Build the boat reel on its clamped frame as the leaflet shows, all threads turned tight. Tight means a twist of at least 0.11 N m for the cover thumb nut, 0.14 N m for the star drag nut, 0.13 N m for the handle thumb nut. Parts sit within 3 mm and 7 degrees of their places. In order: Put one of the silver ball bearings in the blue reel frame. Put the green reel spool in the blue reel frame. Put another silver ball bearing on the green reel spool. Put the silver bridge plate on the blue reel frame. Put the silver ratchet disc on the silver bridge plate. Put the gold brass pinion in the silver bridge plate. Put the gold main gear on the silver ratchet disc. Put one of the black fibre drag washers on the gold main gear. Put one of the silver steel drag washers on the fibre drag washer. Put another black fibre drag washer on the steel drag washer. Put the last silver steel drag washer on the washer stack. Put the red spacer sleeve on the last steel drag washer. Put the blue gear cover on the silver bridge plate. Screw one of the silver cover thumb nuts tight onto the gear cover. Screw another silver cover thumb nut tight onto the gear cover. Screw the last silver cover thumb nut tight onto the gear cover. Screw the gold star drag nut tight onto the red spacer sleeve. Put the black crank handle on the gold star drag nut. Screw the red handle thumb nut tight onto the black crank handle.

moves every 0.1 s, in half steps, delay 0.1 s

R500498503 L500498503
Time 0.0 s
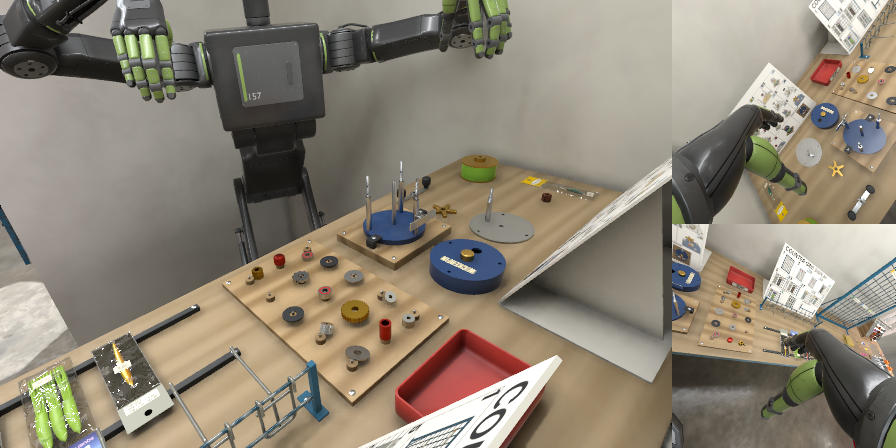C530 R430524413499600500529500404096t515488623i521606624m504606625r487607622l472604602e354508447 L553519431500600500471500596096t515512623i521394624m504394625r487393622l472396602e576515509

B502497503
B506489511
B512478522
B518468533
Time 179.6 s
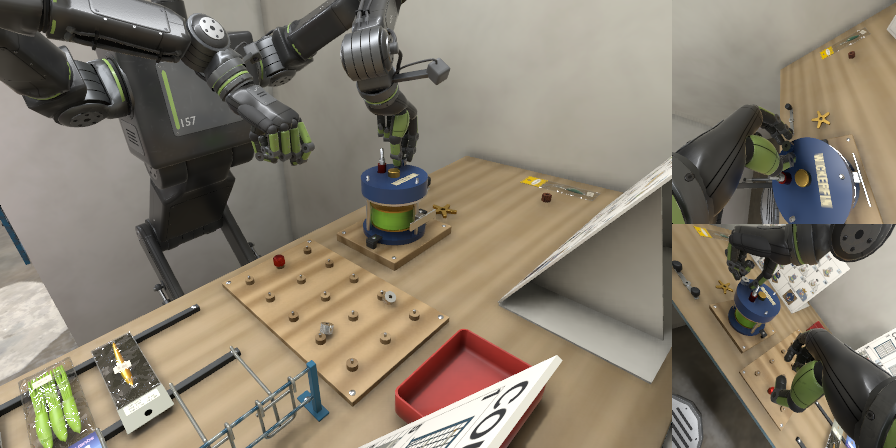C530 R474558404500600501592500460014t518527606i518567608m506543574r490540566l478539560e394488368 L527565424500600500452500412020t515471625i524436625m506436625r490460566l478461560e522493471

L500498503500524500500t500494500i499505500m500505500
L500498503500536500500t500498499i499501499m500501499
L498498501498564501500t501492497i499503499m500503498r500500499l501500498
L498498501498590501500t501486495i499506498m500505497r500500497e512482548
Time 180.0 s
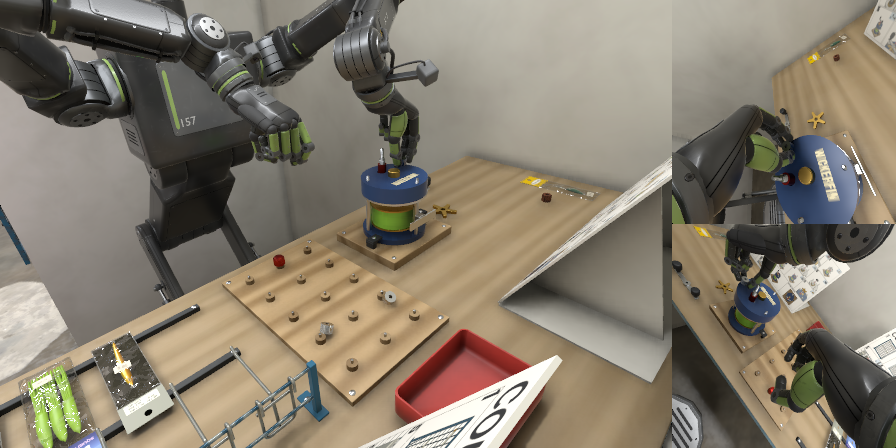C530 R474558404500600501592500460014t518527606i518567608m506543574r490540566l478539560e394488368 L527565424500600501437500422012t515467625i524440626m506440626r490460566l478461560e522492473

L500496503500602500500t501485494i499507497m500506497l501500497
L501496502500604500500t500485495i499507498m500507497r500500497
L501496502500602500500r500500497l501500497e525502586
L501494502500604500500r500500497
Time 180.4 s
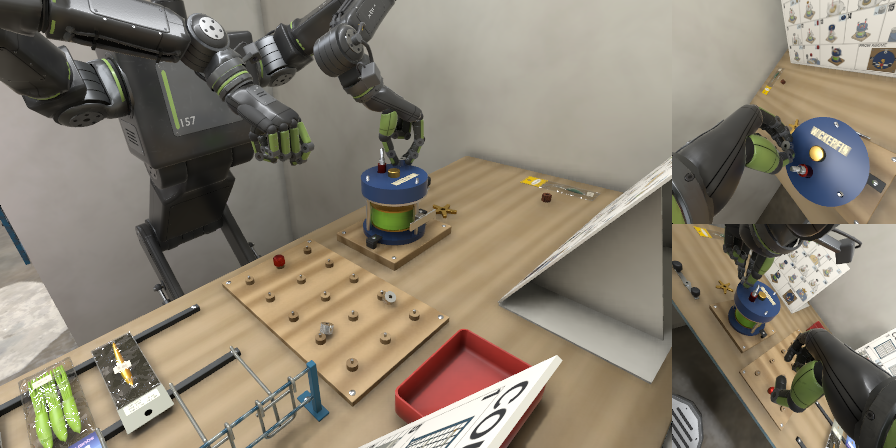C530 R474558404500600501592500460014t518527606i518567608m506543574r490540566l478539560e394488368 L527565424499600500401499484009t516465624i524441625m506441625r490460563l479461557e527490487

L501496502500604500500r500500497l500500498
L501496502500602500500r500500497l500500498e532554605
L501496502500600500500
L503496500500596500500r500499498l500499498
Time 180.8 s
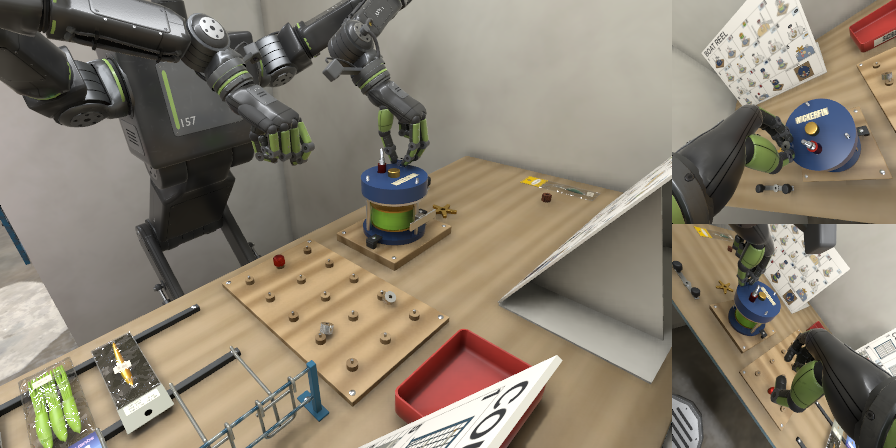C530 R474558404500600501592500460014t518527606i518567608m506543574r490540566l478539560e394488368 L527565425500600501419499558009t516465624i524441625m506441625r490460559l479461554e533496508

L503498500500586500500
L503498500498578501500
L502498499500574503500r499499499l500499499
L502498499501572502500e508538511
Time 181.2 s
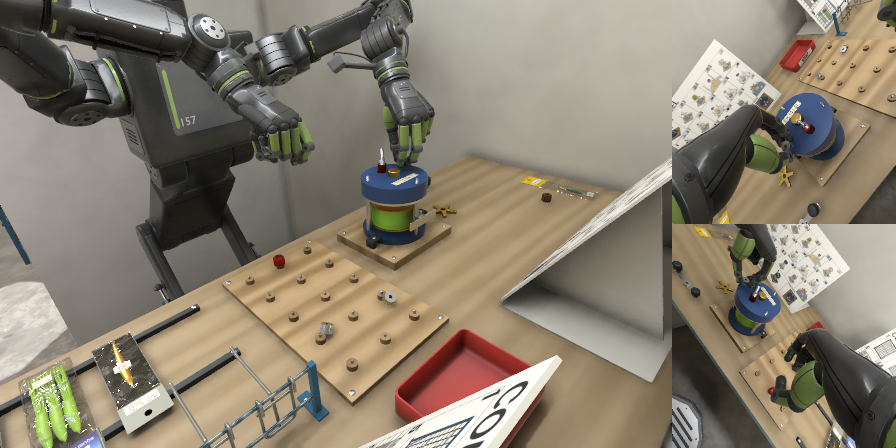C530 R474558404500600500592500460014t518527606i518567608m506543574r490540566l478539560e394488368 L527565425501600501472500596009t516465624i524441625m506441625r490459557l479460552e535505522

L502498499501574502500e513554498
L500498500500566503500t499485495m500506498r500498499l500499499e513554488
L499498498500536503500
L499498498500510503500
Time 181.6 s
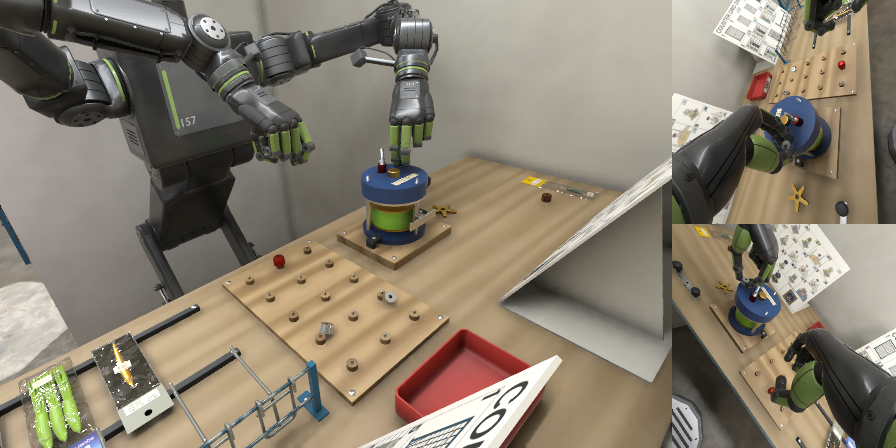C530 R474558404500600500592500460014t518527606i518567608m506543574r490540566l478539560e394488368 L527565425501600500525500597009t516465624i524441625m506441625r490458556l478459551e537515522

hold
hold
L499498498501492502500t499490497i499504499m500504499
L499498498501480502500t500498500i500501500m500501500
